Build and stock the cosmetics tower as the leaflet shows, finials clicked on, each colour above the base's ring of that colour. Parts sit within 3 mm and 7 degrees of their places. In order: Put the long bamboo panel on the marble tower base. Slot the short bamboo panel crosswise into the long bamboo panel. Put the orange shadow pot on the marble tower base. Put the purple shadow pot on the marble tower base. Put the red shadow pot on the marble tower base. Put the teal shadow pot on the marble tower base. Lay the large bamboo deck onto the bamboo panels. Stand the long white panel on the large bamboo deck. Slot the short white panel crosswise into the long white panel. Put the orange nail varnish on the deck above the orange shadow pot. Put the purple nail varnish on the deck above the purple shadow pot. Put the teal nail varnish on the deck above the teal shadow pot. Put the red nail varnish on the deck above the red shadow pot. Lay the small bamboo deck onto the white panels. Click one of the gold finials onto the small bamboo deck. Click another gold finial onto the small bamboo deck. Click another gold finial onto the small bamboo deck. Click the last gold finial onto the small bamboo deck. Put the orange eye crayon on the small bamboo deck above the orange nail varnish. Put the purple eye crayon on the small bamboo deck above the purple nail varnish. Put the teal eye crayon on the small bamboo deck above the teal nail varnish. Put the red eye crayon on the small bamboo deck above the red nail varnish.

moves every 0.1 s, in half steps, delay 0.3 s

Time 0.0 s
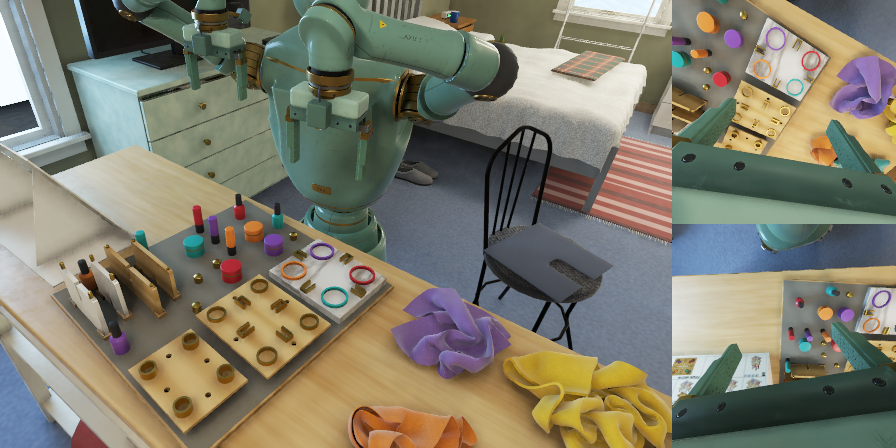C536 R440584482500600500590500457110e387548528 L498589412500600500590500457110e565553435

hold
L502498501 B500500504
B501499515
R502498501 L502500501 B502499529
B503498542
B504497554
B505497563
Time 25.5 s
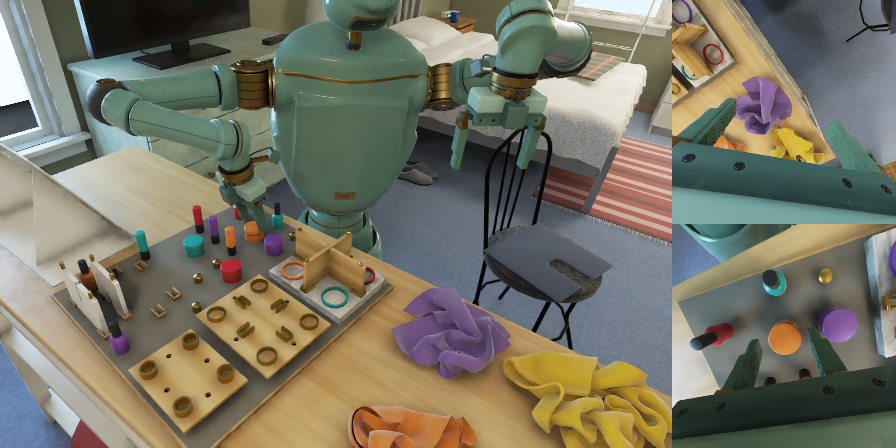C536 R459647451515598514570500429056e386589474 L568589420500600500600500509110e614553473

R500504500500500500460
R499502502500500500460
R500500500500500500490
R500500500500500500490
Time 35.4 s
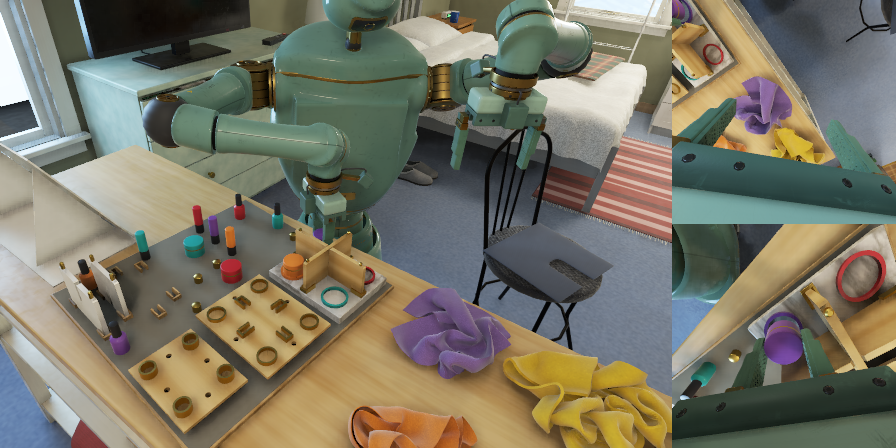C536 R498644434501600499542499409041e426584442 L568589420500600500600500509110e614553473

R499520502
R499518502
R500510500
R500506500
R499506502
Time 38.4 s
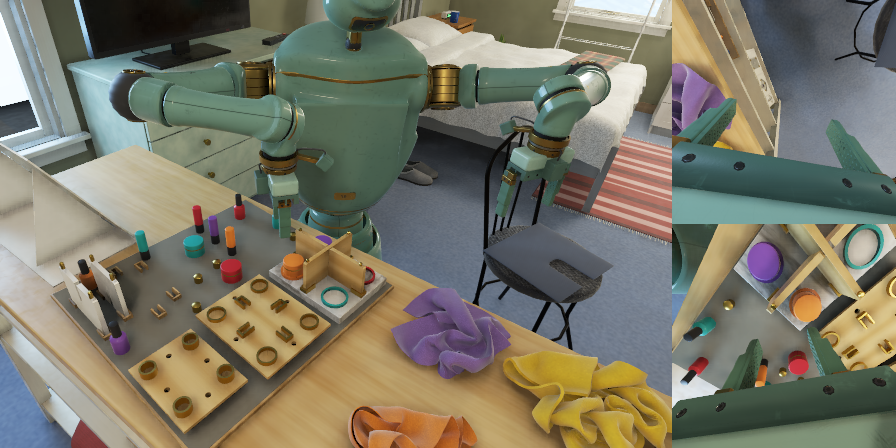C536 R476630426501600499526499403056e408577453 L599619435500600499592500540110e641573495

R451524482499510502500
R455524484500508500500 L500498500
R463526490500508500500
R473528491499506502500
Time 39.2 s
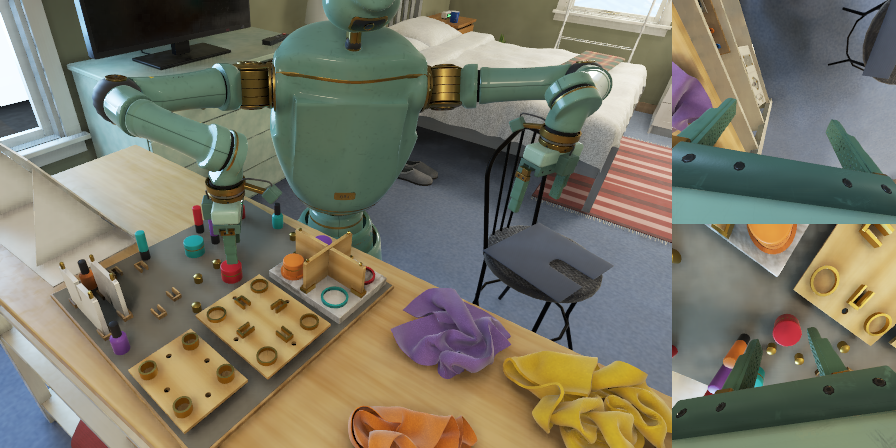C536 R454641418500600499510499400056e396583461 L605619439500600500588500547110e644575501

hold
hold
hold
hold
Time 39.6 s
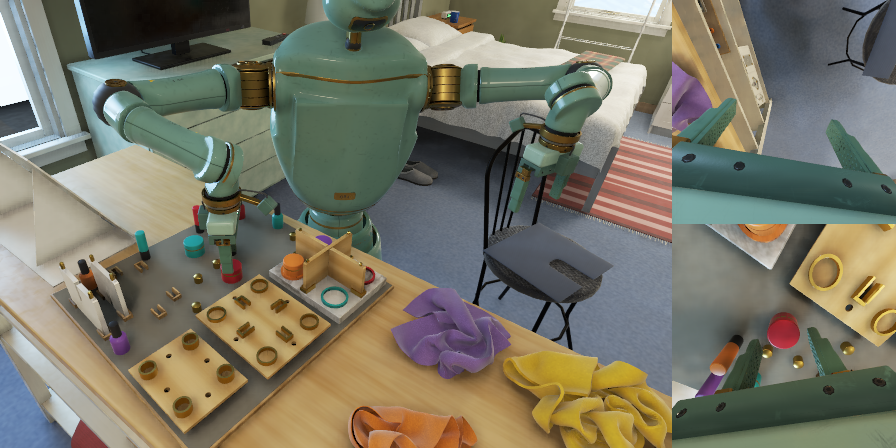C536 R452645417500600500508500400056e396585462 L605619439500600500588500547110e644575500

L499498502
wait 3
R499512502
R499526502
R500534500
R500534500
R499522502498500499500
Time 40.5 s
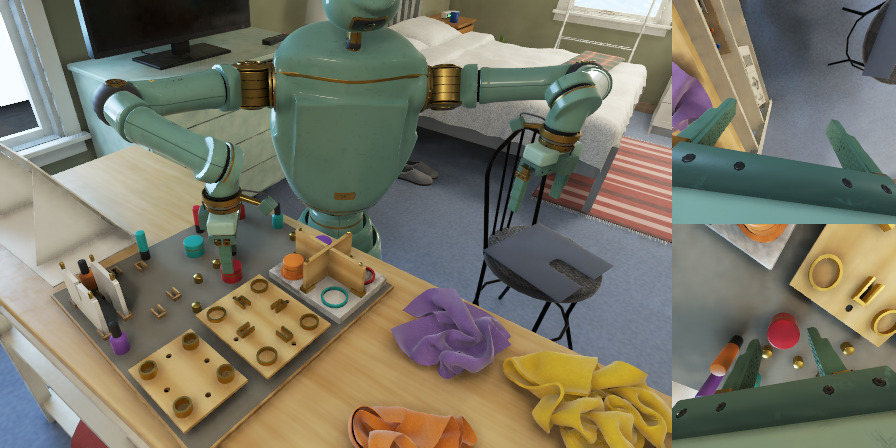C536 R452646417500600500508500400056e395585462 L605618439500600500588500547110e644575500

R499510502498500499460
R500502500500500500460
R500502500500500500460
R502502501500500500490
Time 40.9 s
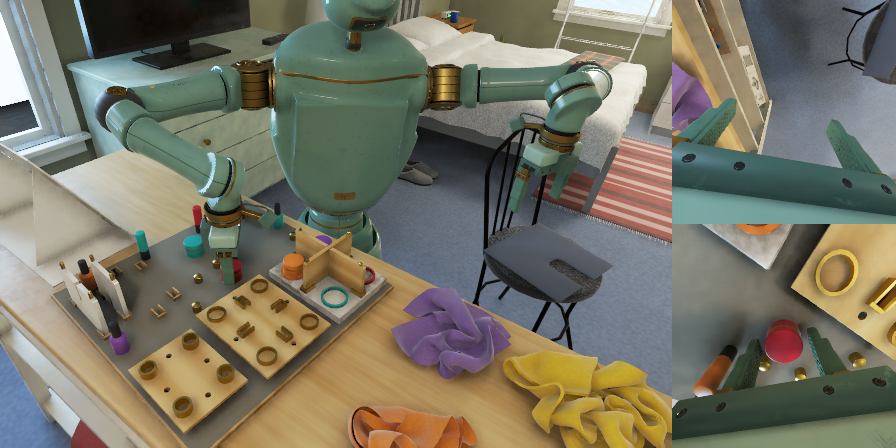C536 R452653417500600500508500400056e396588461 L605619439500600500588500547110e644575500

R502502501500500500490
R500502500500500500490
hold
hold
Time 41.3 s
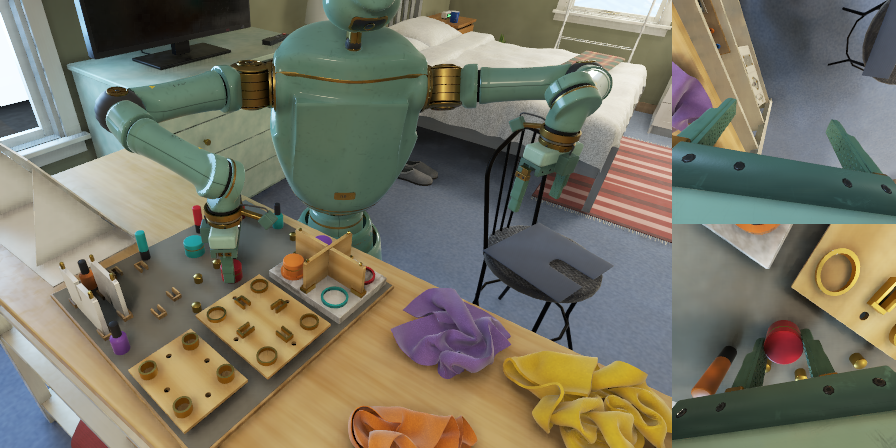C536 R452653417500600499508499400041e396588461 L605618439500600500588500547110e644575500

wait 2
R499480502
R504458501
R522432500500498500500
R546420499500496500500 L501498503
R572426499500494500500
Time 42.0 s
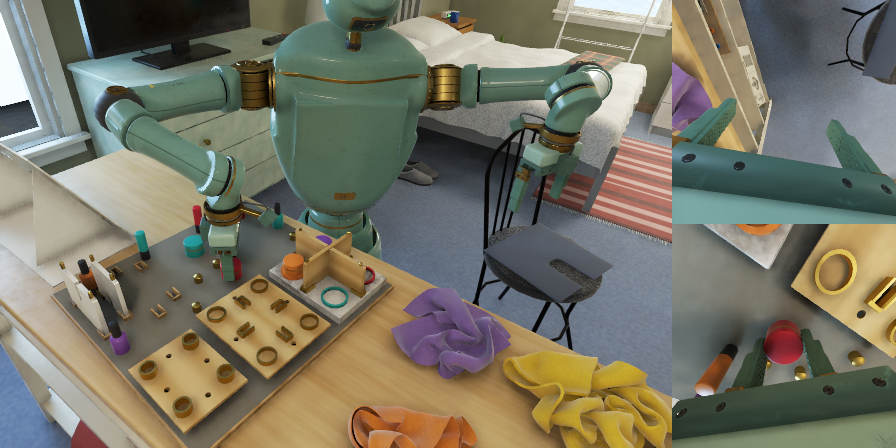C536 R452651417500600499508499400041e395588462 L605619439500600500588500547110e644575501

R589440499500494500500
R600454499500494500500
R604462499500492500500
R606468499500492500500
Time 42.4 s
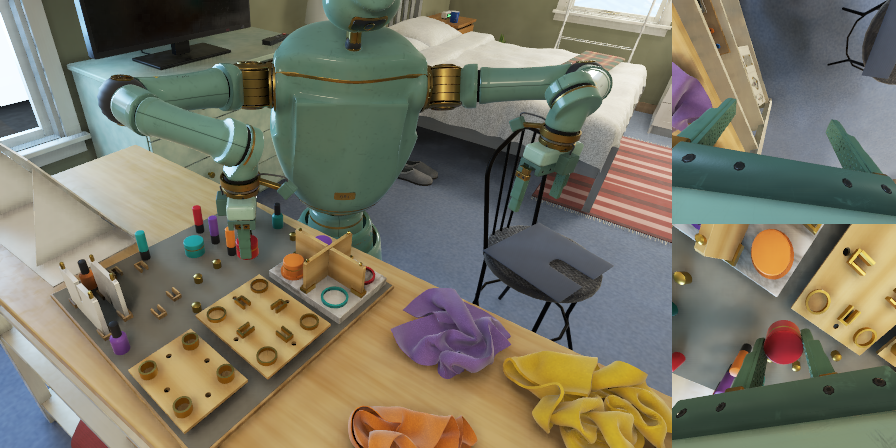C536 R461637417500600499511499401041e401581457 L605618439500600500588500547110e644575501

R608470500499492497500
R608476498499492497500
R608484498498490499500
R608502498498490499500
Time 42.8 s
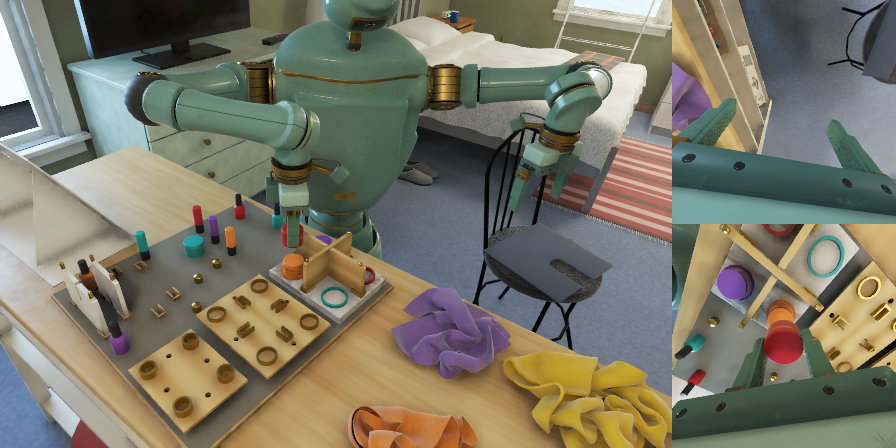C536 R487628417499600500517500401041e418575447 L606618439500600500588500547110e644575501

R601522500498492499500
R575554500499494497500
R546580499499496497500
R520580499
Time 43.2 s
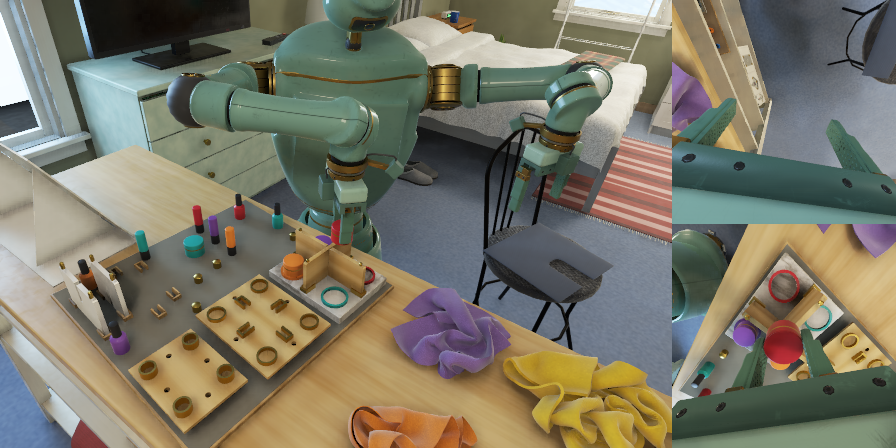C536 R510626416499600500523500403041e439573441 L606618439500600500588500547110e644574501

R504564500
R498536499
hold
hold
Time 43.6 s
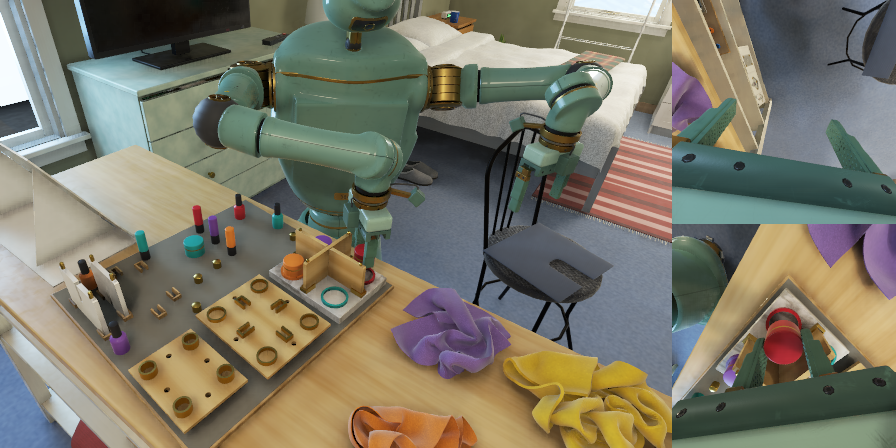C536 R519641416500600499525499403041e450581438 L605619439500600500588500547110e644575501

hold
R499510502
R499518502
R499518502
R499510502
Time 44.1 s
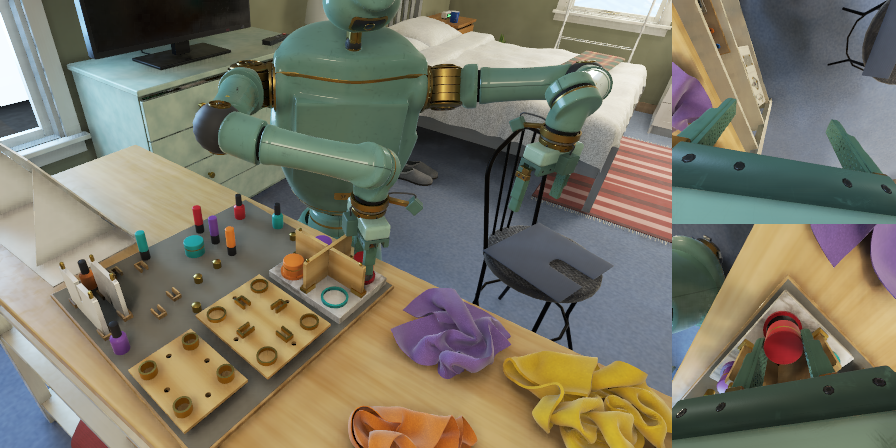C536 R519644416500600499525499403041e450584438 L606618439500600500588500547110e644575501

R499508502
R499506502
R499504502
hold
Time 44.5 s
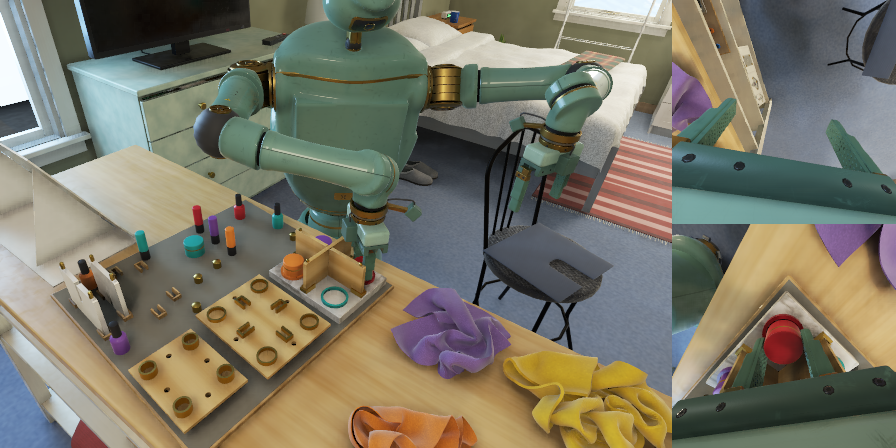C536 R519648416500600499525499403041e450586438 L606619439500600500588500547110e644575501

hold
R500500500500500500515
hold
hold
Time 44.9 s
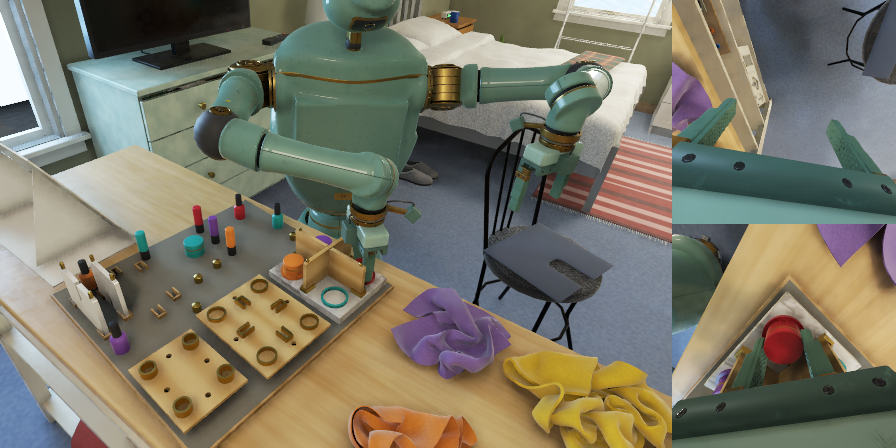C536 R519649416500600499525499403041e450587438 L606618439500600500588500547110e644575501

hold
R499496502
R499484502
R499468502
R499456502
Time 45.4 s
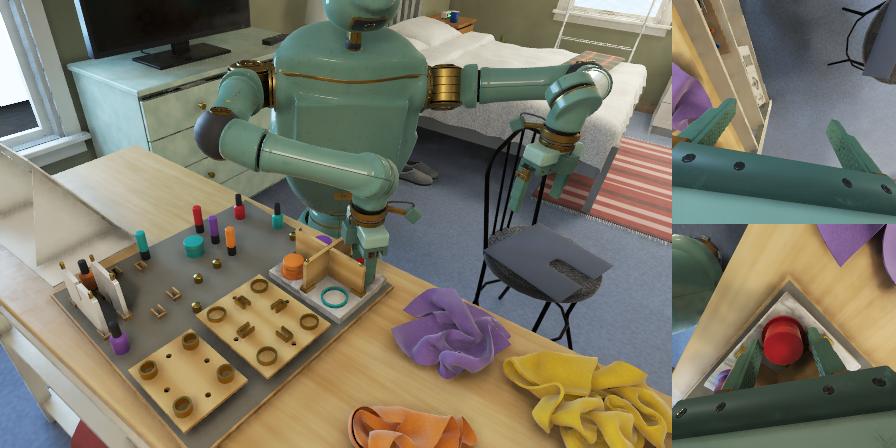C536 R519649416500600499525499403056e450587438 L606618439500600500588500547110e644575501

R499446502
R495436502
R486430503
R459434510499500502500
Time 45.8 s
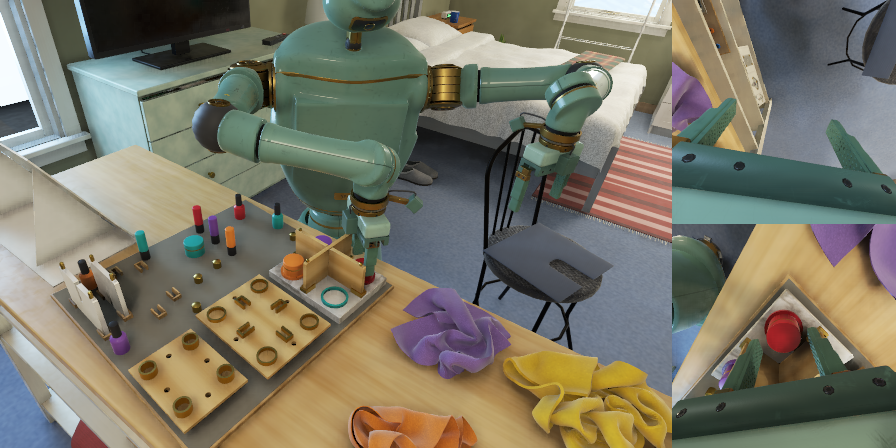C536 R519642416500600499526499403056e449584438 L606618439500600500588500547110e644575501

R431446515500500506500
R407464521500500506500
R393482524499500508500
R388494526499500508500
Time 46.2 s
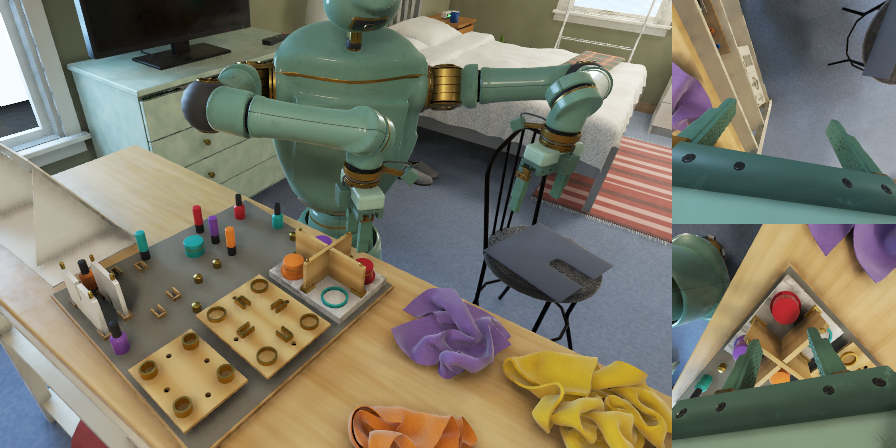C536 R513628418500600498526499403056e445575440 L606619439500600500588500547110e644575501

R388502526499500508500
R386506525499500508500
R386510525499500508500
R388510526501502509500
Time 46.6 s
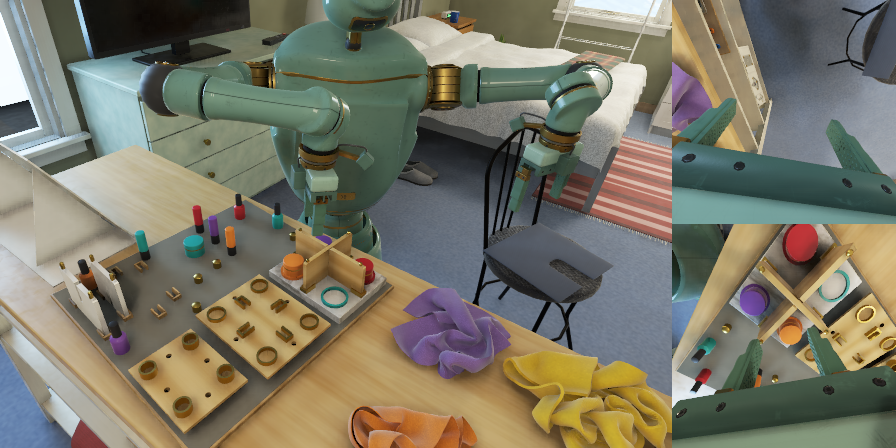C536 R490624423495600497526498403056e427570445 L606619439500600500588500547110e644575501

R388510526501502509500
R388512526499500508500
R389514524498500510500
R395520525499500508500
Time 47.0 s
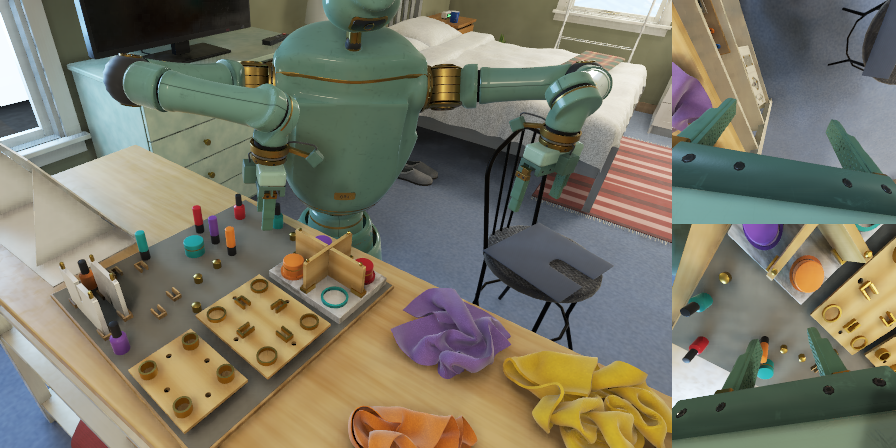C536 R466626428489599496525499403056e407570455 L605618439500600500588500547110e644575501

R405526522499500508500
R416534520499500508500
R431540517
R450544512500500504500
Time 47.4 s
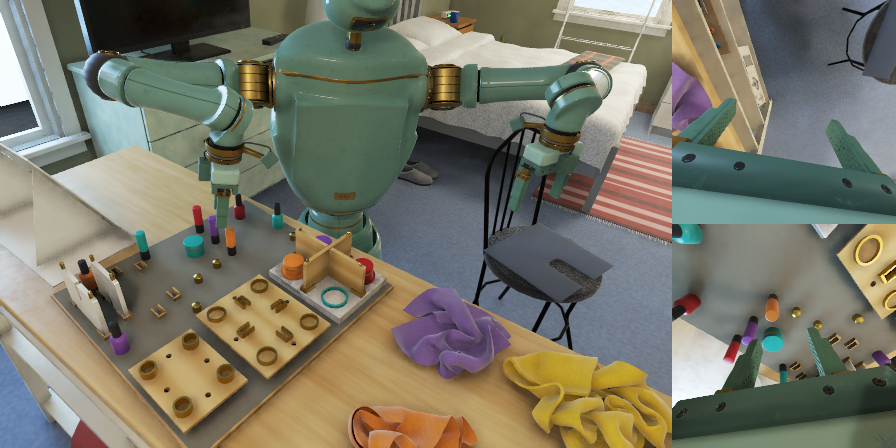C536 R446629432485599494525498403056e391573470 L605618439500600500588500547110e644575501

R465544507500500504500
R481540505
R490534503
R497520501
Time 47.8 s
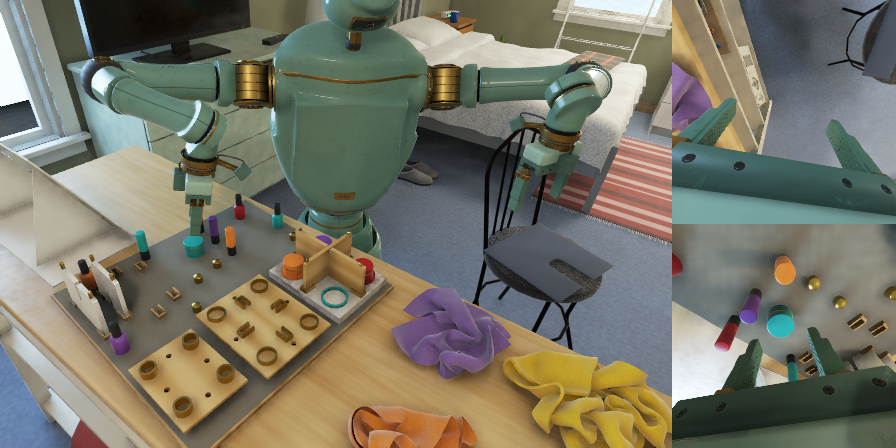C536 R430639436481598494526499403056e383580481 L605618439500600500588500547110e644575501

hold
hold
hold
R499512502
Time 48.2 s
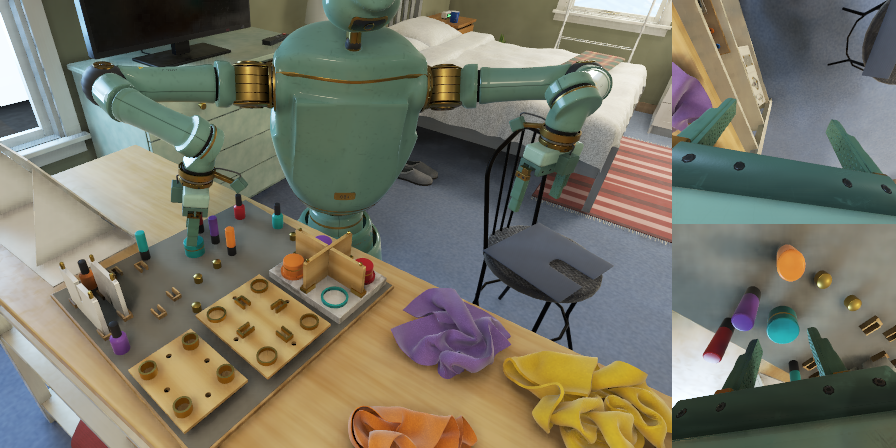C536 R428645436480598494525499403056e382583482 L605618439500600500588500547110e644575501

R499526502
R499534502
R500536500
R500526500
R499512502500500500460
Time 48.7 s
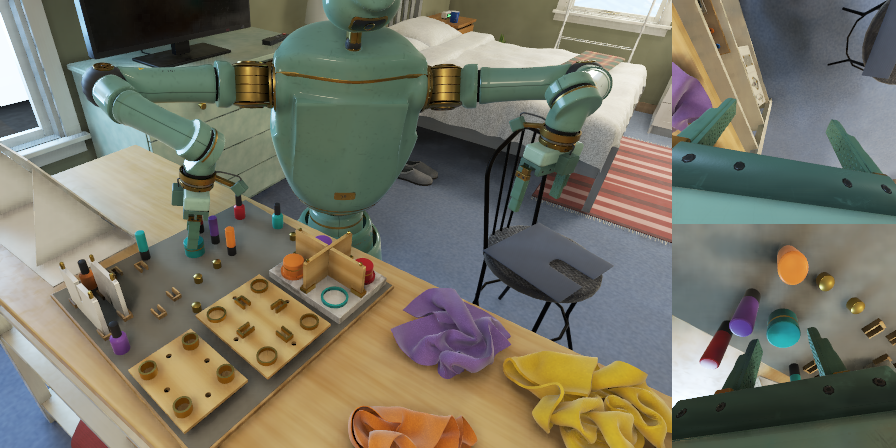C536 R428648436480598494526499403056e382583482 L605618439500600500588500547110e644575501

R499502502500500500460
R499500502500500500460
hold
hold
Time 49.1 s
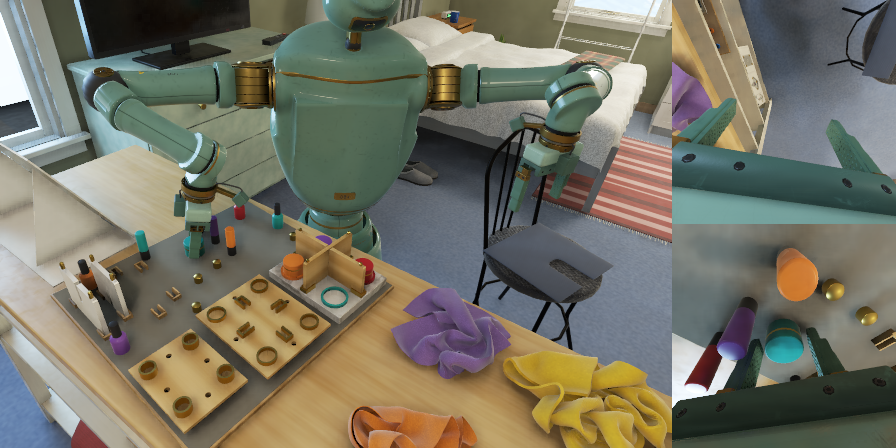C536 R428653436480598494526499403041e382585481 L605618439500600500588500547110e644575501

R499480502
R502458501
R510432496
R523414490500498500500
R548416478500494500500
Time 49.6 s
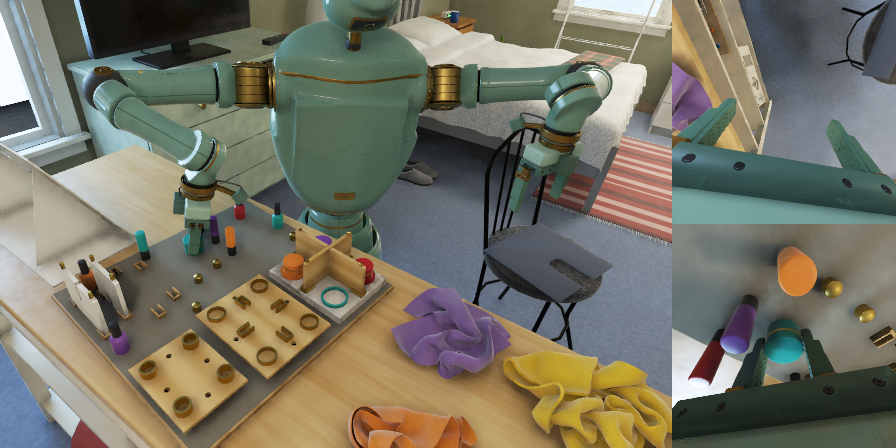C536 R428651436480598494526499403041e382585481 L605619439500600500588500547110e644575501

R567432469500490500500
R582450462500488500500
R591464457500488500500
R593478456500488500500
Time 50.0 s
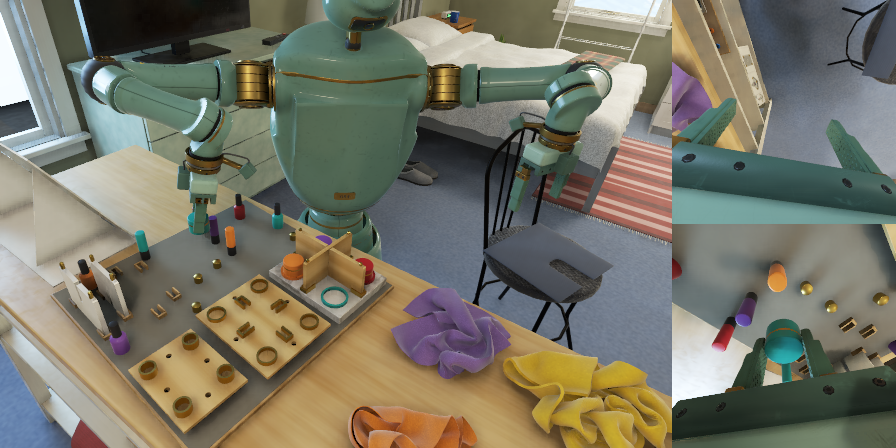C536 R436634433481598493529499404041e384578478 L605618439500600500588500547110e644575501

R595488456500488500500
R596492455498488499500
R596494455499486497500
R597496453499486497500
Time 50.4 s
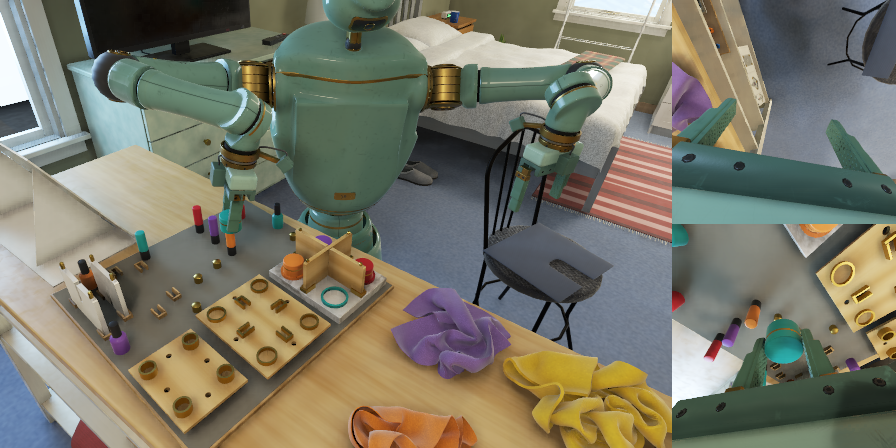C536 R453627425480598492536500407041e399571462 L605618439500600500588500547110e644574501

R596496455498488499500
R596494455498488499500
R595496452498486499500
R592508453498486499500
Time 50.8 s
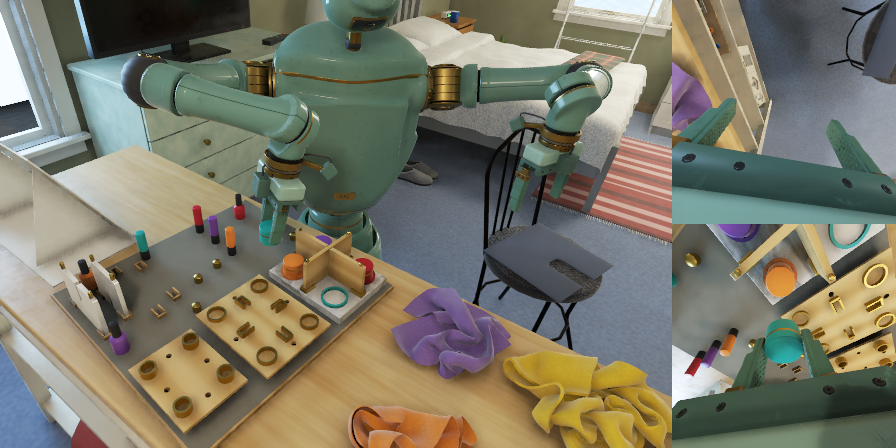C536 R476626414482598491546501411041e418568449 L605618439500600500588500547110e644574501

R586526459496488499500
R565554468496492499500
R541578480498494499500
R520578489499496497500
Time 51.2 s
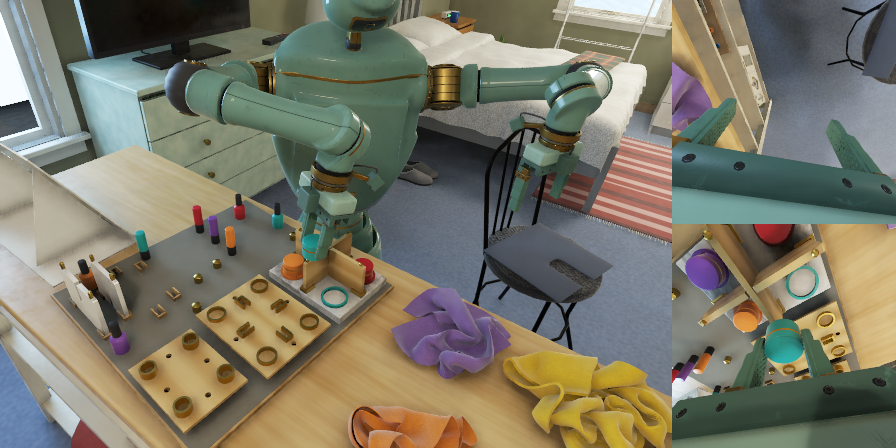C536 R496627404482598490554501416041e439568442 L606618439500600500588500547110e644574501

R506562496
R500534500
hold
hold
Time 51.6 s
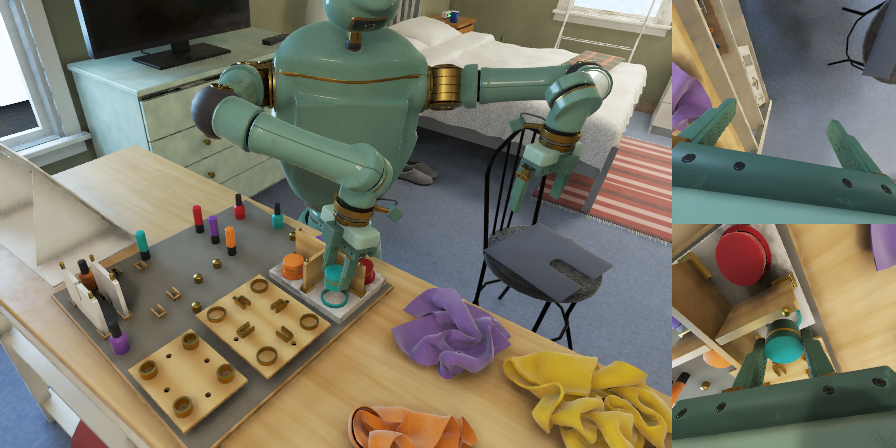C536 R505641400483598488557500418041e450577439 L606619439500600500588500547110e644575501

hold
R498510499
R498518499499500502500
R500518500
R499510502
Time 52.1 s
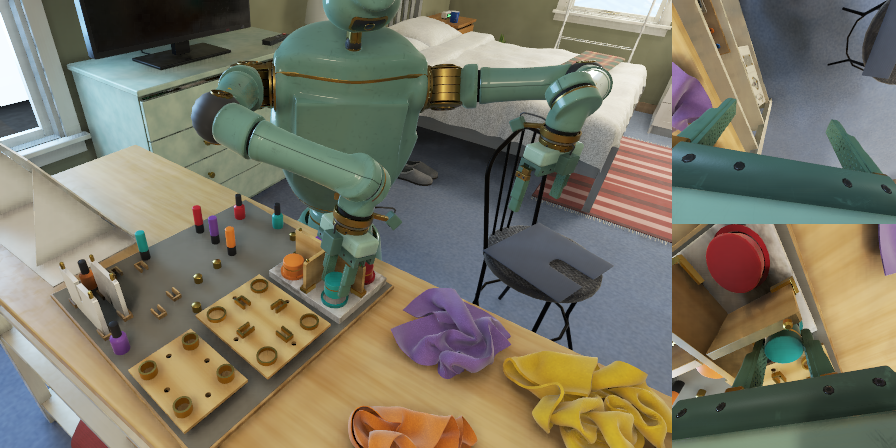C536 R505644400484598488557499418041e449580439 L606618439500600500588500547110e644575501

R499508502
R500506500
R500504500
hold
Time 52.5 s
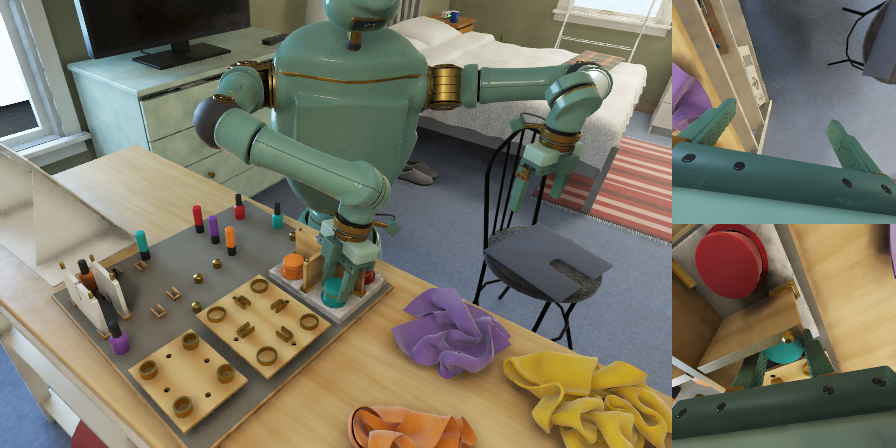C536 R505648400483598488557500418041e450582438 L606619439500600500588500547110e644575501

hold
R499500502500500500515
hold
hold
hold
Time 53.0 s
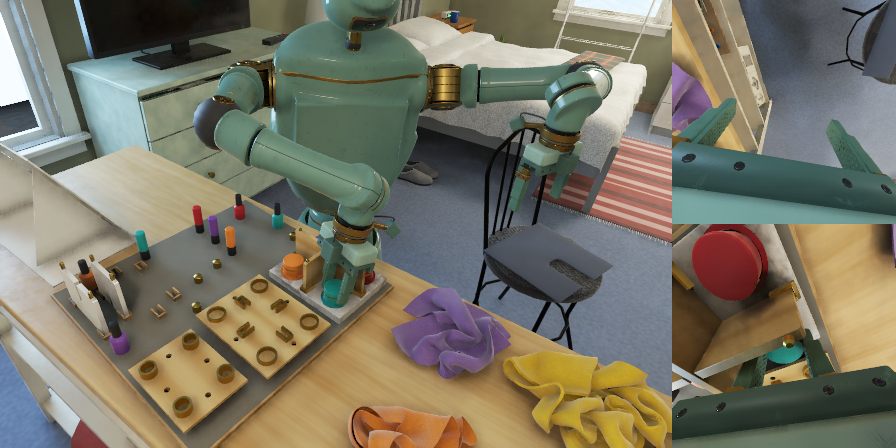C536 R504649400483598488557499418041e450582438 L606618439500600500588500547110e644575501

R500492500
R500480500
R500470500
R499464502
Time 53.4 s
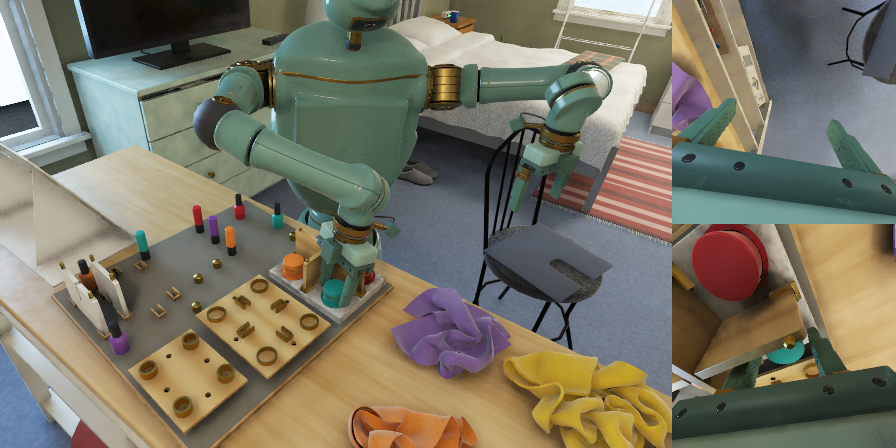C536 R504649400483598488557500418056e450582438 L606618439500600500588500547110e644575501

R497458501
R496452500
R492448499501498498500
R486446497503496497500
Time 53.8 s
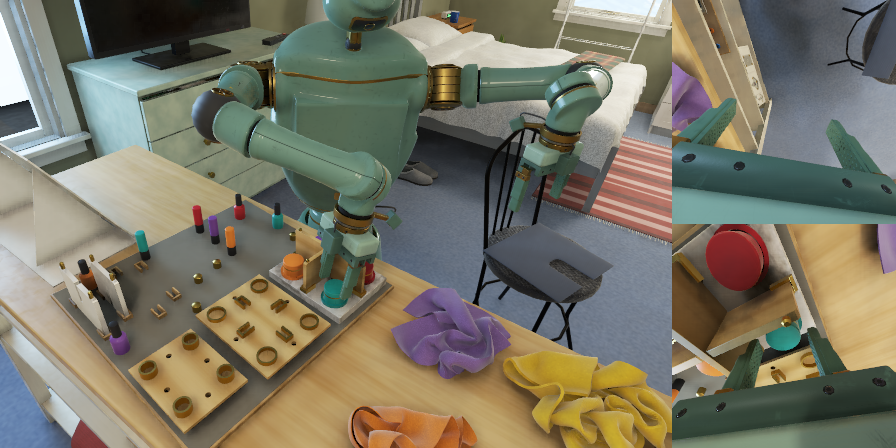C536 R504642400483598487557499418056e450579439 L606618439500600500588500547110e644575501

R475450492504492495475
R458462487507488494500
R446482485510486491500
R440508482511486489500
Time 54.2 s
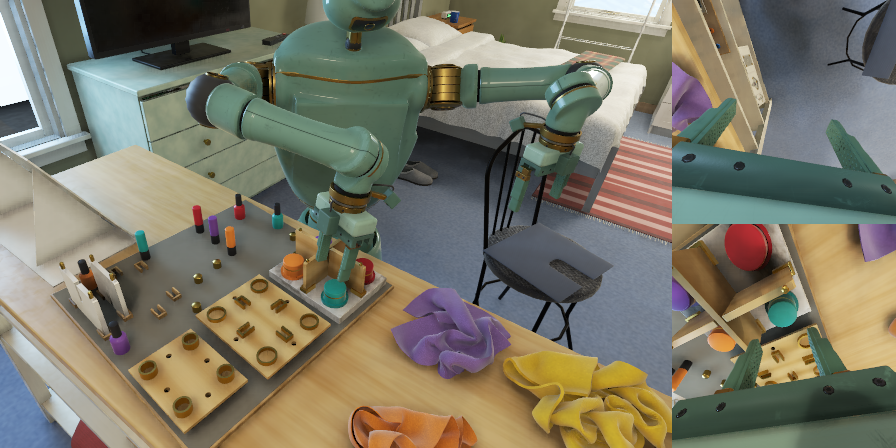C536 R502631399485598488559499419051e448572440 L606618439500600500588500547110e644575501

R443524481508484490500
R450532484508486490500
R458534487507488492500
R463536491507490494500
